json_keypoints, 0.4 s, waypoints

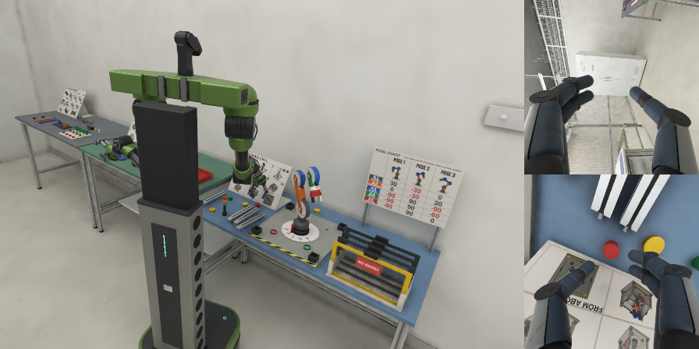R 614 -137 859, 0 0 -100, -24 97 0, 45, tips 0 -32 146, 12 30 147, -12 31 147. L 180 661 1175, 22 97 -7, -2 -7 -100, 49, tips 0 34 146, 12 -33 146, -12 -32 146. Base. Camera -1109 -722 1842, 86 29 -41, 34 -94 6
{"right": {"points": [613.9, -136.7, 979.2, 621.6, -168.2, 859.2, 606.2, -105.0, 859.3], "thumb": [0.0, -31.6, 145.8], "index": [11.5, 30.4, 146.5], "middle": [-11.5, 30.6, 146.7]}, "left": {"points": [154.1, 544.0, 1184.1, 179.8, 658.2, 1140.7, 181.1, 663.2, 1209.9], "thumb": [0.0, 34.0, 145.8], "index": [11.5, -32.5, 146.4], "middle": [-11.5, -32.5, 146.4]}, "base": [0.0, 0.0, 0.000]}

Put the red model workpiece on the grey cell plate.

{"right": {"points": [612.7, -139.4, 925.8, 620.5, -170.7, 805.7, 605.2, -107.5, 805.8], "thumb": [0.0, -32.3, 146.0], "index": [11.5, 30.8, 146.6], "middle": [-11.5, 31.0, 146.8]}, "left": {"points": [154.1, 544.0, 1184.1, 179.9, 658.2, 1140.8, 181.1, 663.2, 1209.8], "thumb": [0.0, 33.8, 145.4], "index": [11.5, -32.8, 146.4], "middle": [-11.5, -32.8, 146.5]}}
